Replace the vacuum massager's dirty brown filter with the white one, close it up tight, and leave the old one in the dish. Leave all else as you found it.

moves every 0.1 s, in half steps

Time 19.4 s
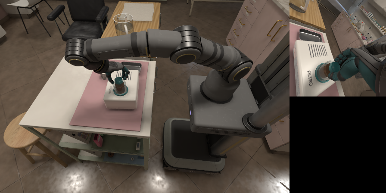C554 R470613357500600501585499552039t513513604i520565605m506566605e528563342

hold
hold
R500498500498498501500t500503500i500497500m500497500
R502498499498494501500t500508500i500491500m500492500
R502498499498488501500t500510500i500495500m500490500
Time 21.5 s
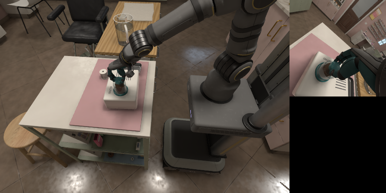C554 R471613356501600500405501530025t514521604i520558605m505559605e567531354

R499500504500422500500t500533485i498482494m500483493
R499500504500422500500t500532486
R499500504498420501500t500531487i497483495m500484494e485506541
R498500505498416501500
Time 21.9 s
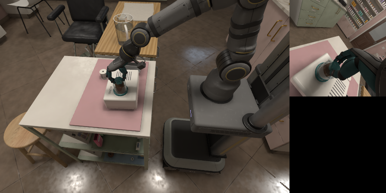C554 R471613356501600501402501482026t512520604i521558605m506559605e566531359

R498500505497400499500t501530488i497484495
R497500503497380499500m499484494
R497500503496368499500e425544575
R497500503496364501500t501529488
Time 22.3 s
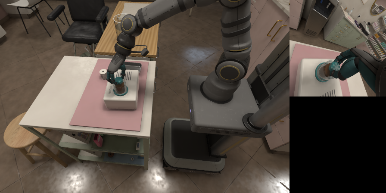C554 R471613356501600501434501425026t512520604i520557605m506559605e557535370

R497500503498364501500
R497500503498362501500
R497500503499362498500
R495500504499366498500t501530489i498486496m499486495
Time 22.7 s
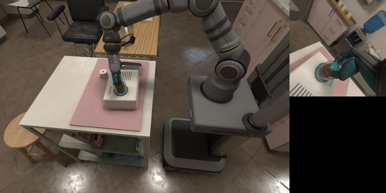C554 R471613356499600500510501401026t512519604i520557605m506559605e541548378

R496500501499380498500
R496500501499396498500
R496500501499418498500
R497500499500440500500t500528489
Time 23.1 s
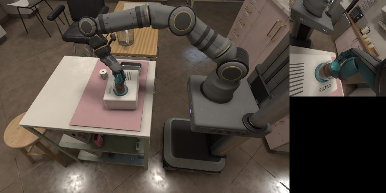C554 R471612356500600500569500428026t513520604i520558606m505559605e528562374

R497500499500466500500t500527490
Rm500486494
hold
hold
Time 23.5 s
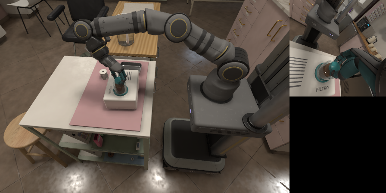C554 R471613356500600500579500439026t513520604i520558606m505559605e526566372

R497500499500506500500t500519494i499490497m500490496
R498500501500512500500t500506499i500497499m500497499
R498500501500526500500t500499500i500501500m499500500
R498500501500540500500t500499500i499501500m499501500
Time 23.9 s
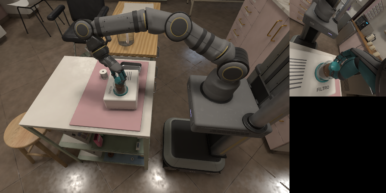C554 R471613356500600500575500434029t513519604i521559606m505561605e527564372

R498500501500562500500t500499500i499502500m500501500
R500498500500582500500t500498500i499502500m500502500
R501498502500606500500t500494500i500505500m500506500
R501498502500622500500m500505500
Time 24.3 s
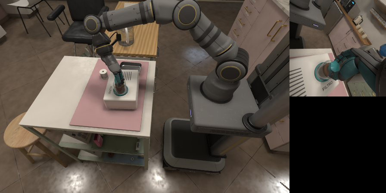C554 R470613356500600501539500408035t512516604i520563606m505563605e535555378

R501498502498634501500t500497500m500502500
R501498502499638503500i500501500
R501498504501638502500t500501500
R501498504500638500500
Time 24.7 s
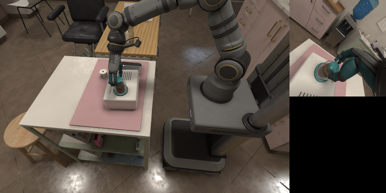C554 R470613356500600501460501408041t512513604i520566606m505566605e552540375

R501500504500636500500
R501500502500632500500
R501500502501616502500
R500498500501598502500
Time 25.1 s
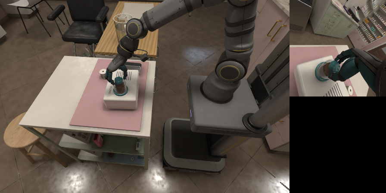C554 R471613357502600500407502465040t512513604i520566606m505566605e564532364

R500496500501584502500e524492453
R497496499501578502500
R497496499501578502500
R498498501501580502500e496502463
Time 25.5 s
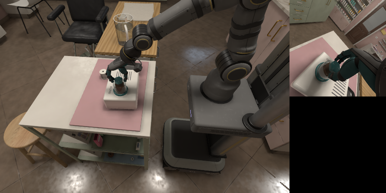C554 R471613356501600499401501513040t512514604i520566606m505566605e567531357

R496498501503584501500
R496498501503600501500
R497496503504618501500
R497498503504632501500
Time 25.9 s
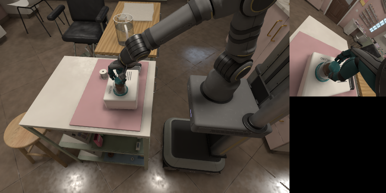C554 R471613356500600498425501566040t512514604i520566606m505566605e563532350

R498498501504636501500
R498500501502638499500
R500500500502638499500
R500500500501638497500e401588454
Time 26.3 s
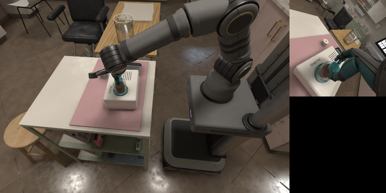C554 R470612356499600499487501599040t512514604i520566606m505566605e548541341

R502500499501634497500
R501500497499622498500
R502502499499606498500
R501500502499584498500
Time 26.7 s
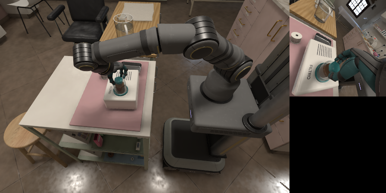C554 R470612356499600500567500574040t512514604i520566606m505566605e533556338

R501500502499562498500
R501500502499536498500
hold
hold
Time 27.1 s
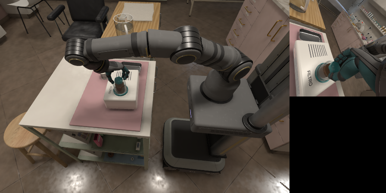C554 R471613356500600501585500552040t512514604i520566606m505566605e528563342

hold
R500498500498498501500t500503500i500496500m500497500
R500498500498494501500t500508500i500491500m500491500
R500498500498488501500t500510500i500494500
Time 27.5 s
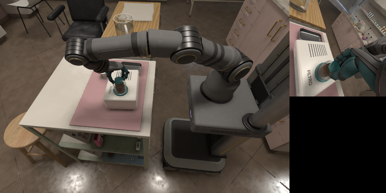C554 R471612356500600500584500554030t512518604i520560606m505560606e528562341

R501498502500482500500t500504500i500493500
R501498502500472500500t501506499i499494499m500496499
R501500502500460500500t502521493i498487496m500489495
R500500500500440500500t504535485i497481493m500483492
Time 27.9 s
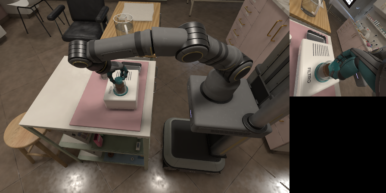C554 R471613356500600500573500569027t513519604i520559606m505558605e531559340

R500498500500418500500t504538483i497480493m500482492
R499498503500396500500t504536483
R499498503500378500500
R499498503500368500500i498480493
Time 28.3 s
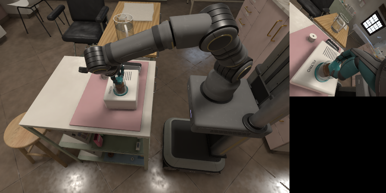C554 R471613356500600500528500596026t513520604i519559605m506558605e542548337

R499498503500364500500t504535485m499484493
R499498503500364500500t503533486i499481494
R499498503500366500500t503532487i499482494m499485494
R501498502498366501500i498483494m499486494
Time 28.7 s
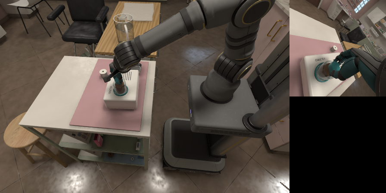C554 R471613356501600500440500580026t513520604i521558605m505558605e558535345

R501500502498368501500t503531488i497484495
R501500502498384501500t503530488m500487494
R501500502498404501500m501487495
R501500502498418501500
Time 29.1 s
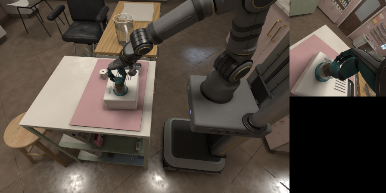C554 R471613356501600500404501529026t513520604i520559605m504558605e567531354

R499500503498422501500t502530488i498483494m501486494e500500536
R499500504498424501500m500485494
R499500503498422501500e484506544
R499498503497416499500
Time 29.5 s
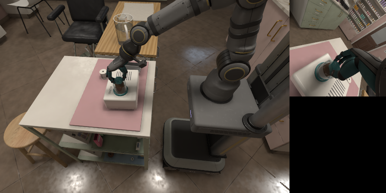C554 R471613356500600501402501482026t513520604i522558605m504559605e566531359

R499498503496400499500t502531487i496482494
R496498501496382499500m501484493
R496498501496368499500t502532486
R496498501496364499500t503533486i497481494
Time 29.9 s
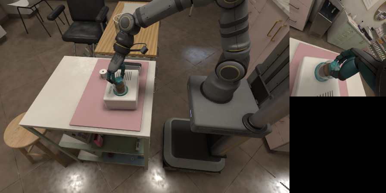C554 R471612356500600502434501425026t513520604i520558605m505558605e558535369

R498498501496364499500t503534485
R498498501495364498500
R498498501497364497500
R498500501499368498500
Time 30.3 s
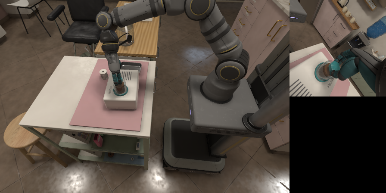C554 R471612356499600501521501402026t513520604i520559605m505558605e541548376

R498500501499380498500
R498500501499396498500t502533486
R500500500499418498500
R500498500499440498500
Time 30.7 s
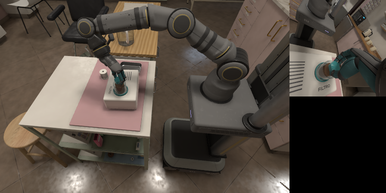C554 R471612356499600500573501432026t513520604i520559605m505559605e528562373

R500498500499466498500
hold
hold
hold
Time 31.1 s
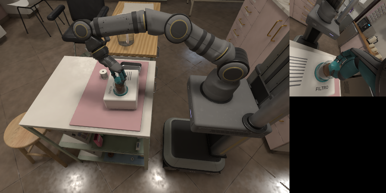C554 R471612356499600500580501440026t513520604i520559605m505558605e526565370

R500500500499508498500t500524492i498487496m500489496
R501500502499514498500t500507498i500496499m500497499
R501498502499528498500t500499500i500501500m500501500
R500498500500542500500t500499500i500501500m500501500
